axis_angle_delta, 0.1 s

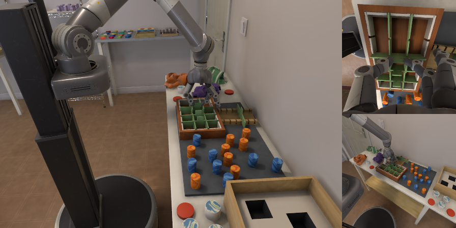R 554 -32 918, -4 1 -100, 97 -23 -4, 25, tips 0 -26 175, 30 96 176, 0 22 177, -30 96 176. Camera 198 -930 1453, 20 82 -53, 97 -26 -4

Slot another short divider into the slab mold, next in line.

position: -0.2 0.0 -0.8; rotation: -0.27 -0.96 0.02 1.8; gripper: 1.0; thumb: 0.0 0.9 -0.3; index: 0.0 0.0 0.0; middle: 0.0 -1.2 -0.4; ring: 0.0 0.0 0.0
